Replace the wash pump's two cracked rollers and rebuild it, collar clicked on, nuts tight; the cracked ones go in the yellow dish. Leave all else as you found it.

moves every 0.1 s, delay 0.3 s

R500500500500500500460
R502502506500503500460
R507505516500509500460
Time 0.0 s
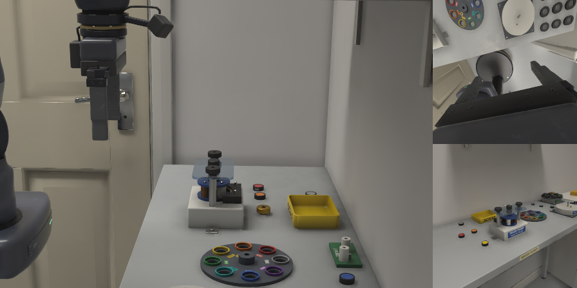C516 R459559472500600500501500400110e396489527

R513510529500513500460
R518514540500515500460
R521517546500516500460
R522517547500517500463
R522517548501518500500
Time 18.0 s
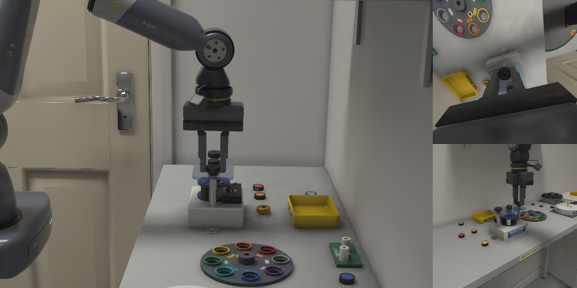C516 R496597544500600500400500494026e423497541

R501499499500444500500
R501499499501444500500
R501499499501444500500
R501499499501443499500
R502499500501443499500
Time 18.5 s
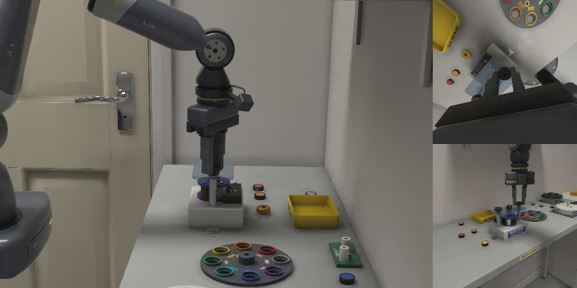C516 R495597544499600500464500407026e423497541

R501499500501443500500
R501499500501444500500
R501499500501444499500
R501499500501444499500
R501499500501444500500
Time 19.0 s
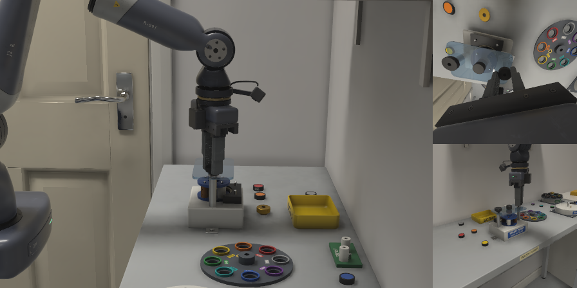C516 R496596544499600500564500423026e423497541

R501499500501444500500
R501499500501443500500
R501499500501444500500
R500499500500444500500
R500499500501443499500
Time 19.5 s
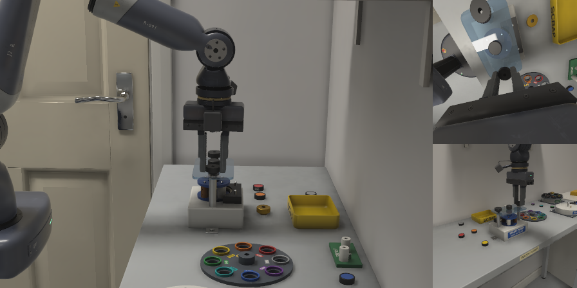C516 R496596543500600500599500515026e423497541

R500499500501444500500
R500499500500448500500
R500499500500467500500
R500499500501488500500
hold
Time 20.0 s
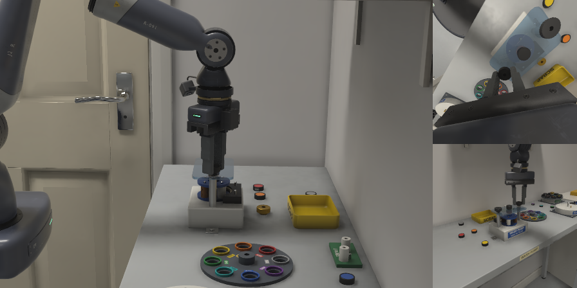C516 R496596544500600500537501593026e423497541

hold
R500499500500524499510
R500499500500547499506
R500499500500556500500
R499500499500556500500
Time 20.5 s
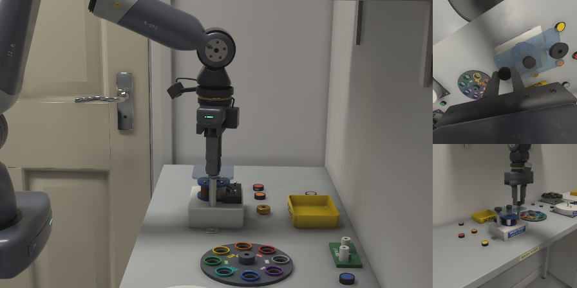C516 R496596544500600500517500598026e423497541

R499500499500556500500
R499500500500556500500
R499499500499557500500
R499499500499556500500
R499499499500556500500
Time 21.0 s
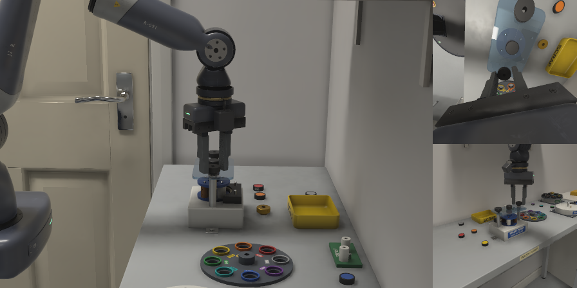C516 R496596544500600500595500533032e423497541

R499500499500556500500
R499500500500556500500
R499500500500556500500
R500499500500557500500
R500499499499557500500
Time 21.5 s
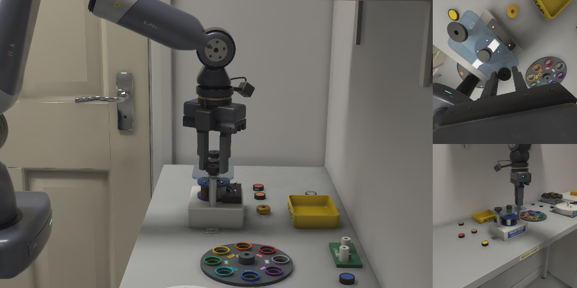C516 R496596544500600500582500443032e423497541

R499500499499556500500
R499500500500556500500
R499499500500556500500
R499499499500557500500
R499500499500557500500
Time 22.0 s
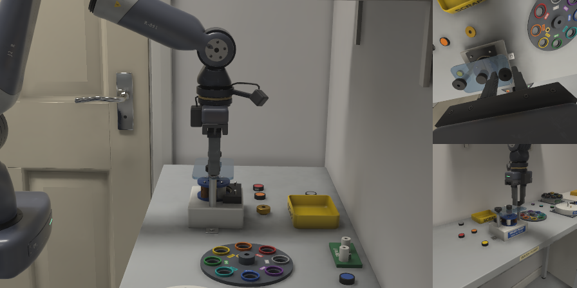C516 R496596544500600500491500400032e423497541

R500500500499556500500
R500499500499556500500
R499499500500556499500
R499499499500556499500
R499499499500557500500
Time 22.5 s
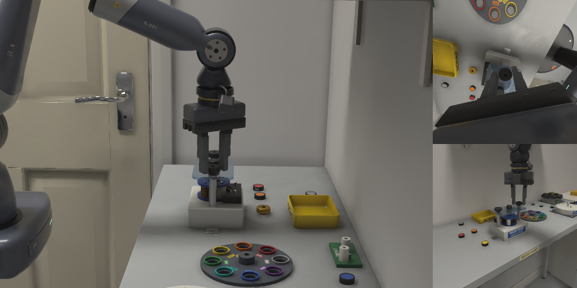C516 R496596544499600500406499467032e423497541

R500500499499556500500
R499500500499555500500
R499499500500556500500
R499499500500552500500
R500500499500533500500
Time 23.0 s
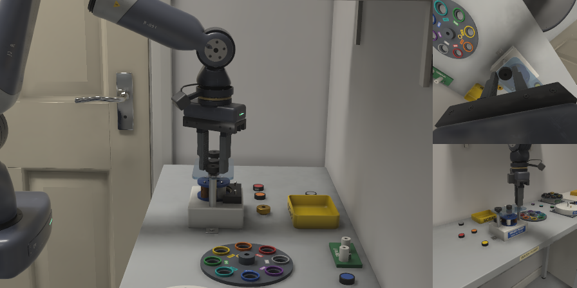C516 R496596544500600500424500565032e423497541

R499500500500509500491
R499499499500479500500
R499499500500455500500
R500499499500445500500
R500499499501444500500
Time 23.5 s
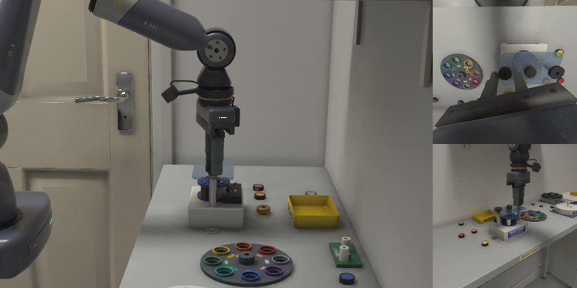C516 R496596544500600500473500596032e423497541

R500499499501444500500
R500499499501445500500
R500499499500443500500
R500499499500443499500
R501499499501444500500
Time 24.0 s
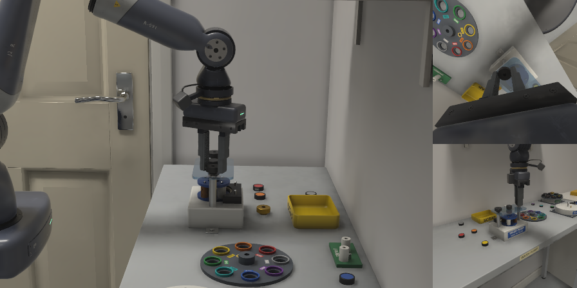C516 R496596544500600500403500526027e423497541

R501499499501445500500
R501499499501443499500
R501499499500444499500
R501499499500445499500
R502499499501444500500
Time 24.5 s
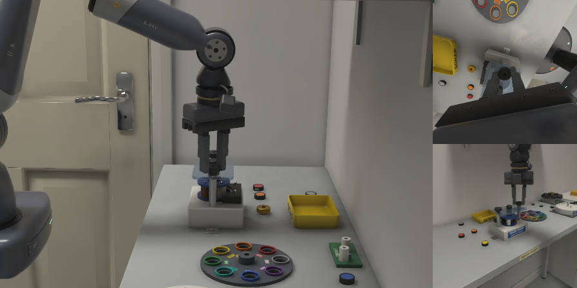C516 R495596544499600500430500429027e423497541

R502499499501444500500
R502499500501444499500
R502499500501444499500
R501499500501444499500
R501499500501444499500
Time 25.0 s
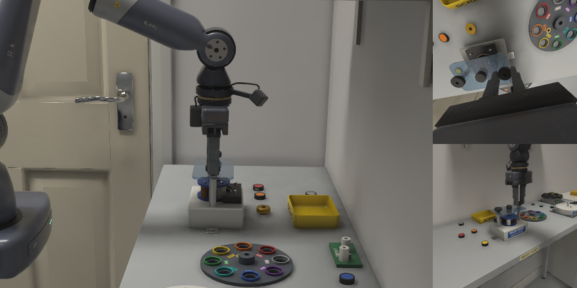C516 R495596544499600500526500403027e423497541

R501499500501444499500
R501499500500444500500
R501499500500444500500
R501499500501444500500
R501499500501444500500
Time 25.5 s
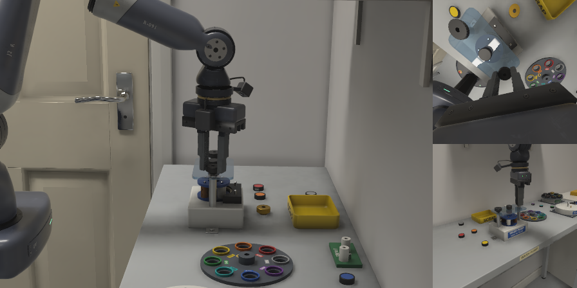C516 R496596543499600500593500464027e423497541

R500499500501445500500
R500499500501444499500
R500499500501443499500
R500499500501448500500
R500500500500467500500
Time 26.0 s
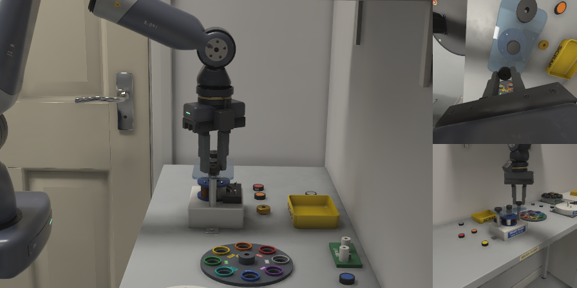C516 R496596543499600499579501562027e423497541

R500500500500488500500
hold
hold
R500500500500523499510
R500500500500546499506
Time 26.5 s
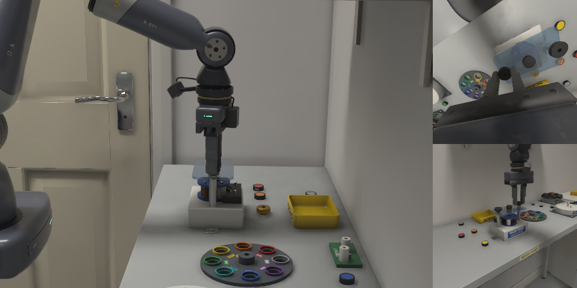C516 R496596544500600500519501598027e423497541

R499499500500556500500
R499499499500556500500
R499500499500555500500
R499500499500556500500
R499499500500556500500
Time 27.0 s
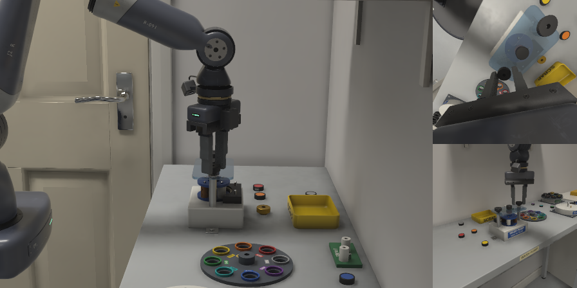C516 R496596544500600500567500574033e423497541

R499499500499556500500
R499499500499556500500
R500500500500557500500
R500500499500556500500
R499500499500555500500
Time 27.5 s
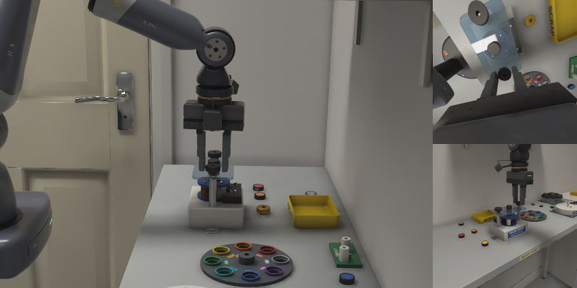C516 R496596544500600500595500470033e423497541

R499499500500555500500
R499499500500557500500
R499499499499556500500
R499500499499556500500
R499500500500556500500
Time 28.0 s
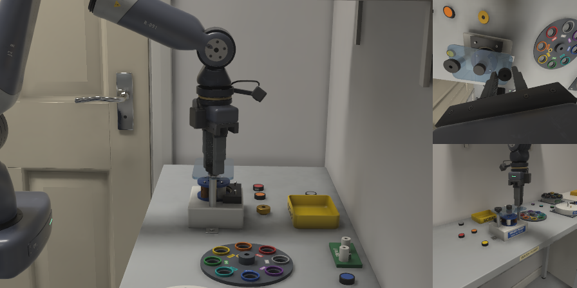C516 R496596544500600500533500405033e423497541

R500500500500557499500
R500499499500557499500
R499499500500556500500
R499499500500556500500
R499500500499555500500
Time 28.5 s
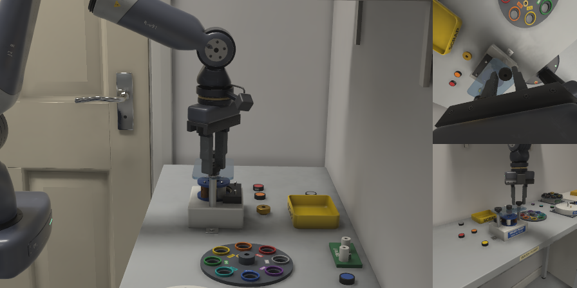C516 R496596544500600500427500431033e423497541

R499500499499556500500
R500499499500556500500
R500499499500557500500
R499500500500556500500
R499500500499555500500
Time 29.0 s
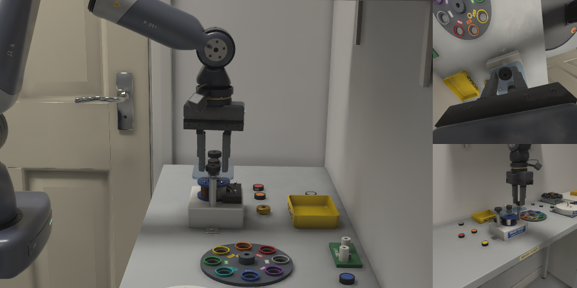C516 R496596544500600500402500517033e423497541

R499499499499552499500
R499499499500533499500
R499499500500508500491
R500499500500480500500
R500500500500459500500
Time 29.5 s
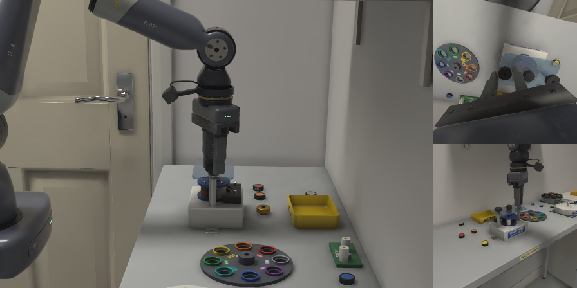C516 R496596544500600500470500595033e423496541

R499500499501450500500
R499500499501448500500
R500500499500448500496
R500500499500448500500
R500500499500448500500
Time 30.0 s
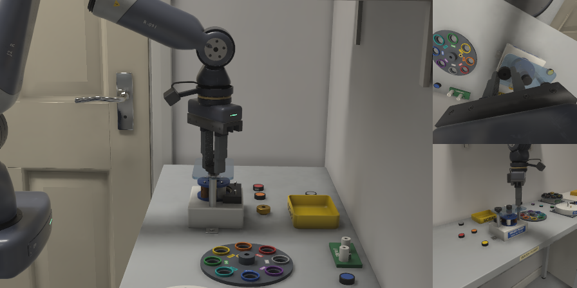C516 R496596544500600500431500573027e423497541

R500500498500448500500
R501500498501449500500
R501500498501448500500
R501500498500448500500
R501500499500448499500
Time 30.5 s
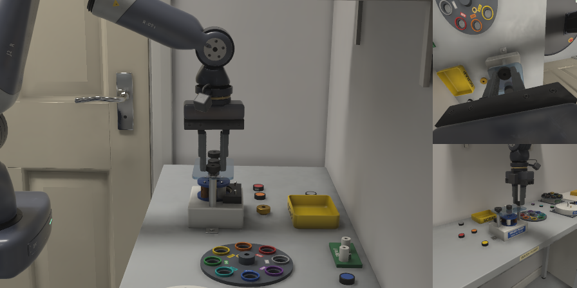C516 R496596544500600500403500475027e423496541

R502500499500448499500
R502500499500448499500
R502500499500449499500
R502500499501448500500
R502500500501448500500
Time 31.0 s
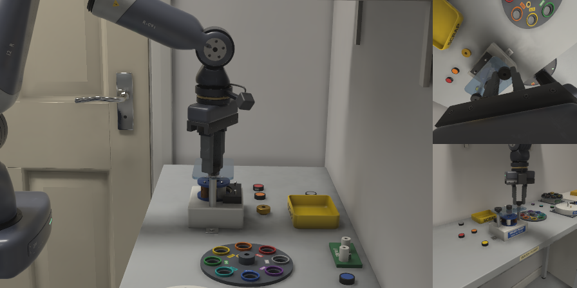C516 R495596544499600500457500410027e423497541

R502500500501448499500
R502500500501447499500
R502500500501448499500
R502499500501448499500
R501499500501448500500
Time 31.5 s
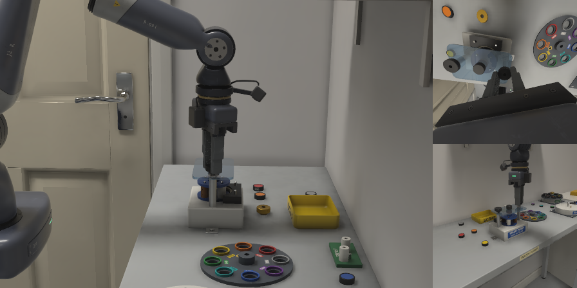C516 R495596543499600500558500418027e423497541

R501499500500448500500
R501499501500448499500
R500498501501448499500
R500498501501451500500
R500499500501470500500
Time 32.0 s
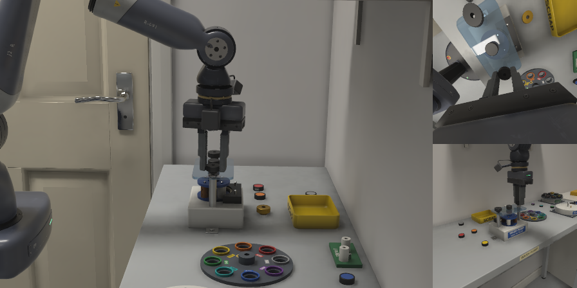C516 R496596543499600499600501501027e423497541

R500499500
hold
hold
R499491499500508500500
R498484495500515500500
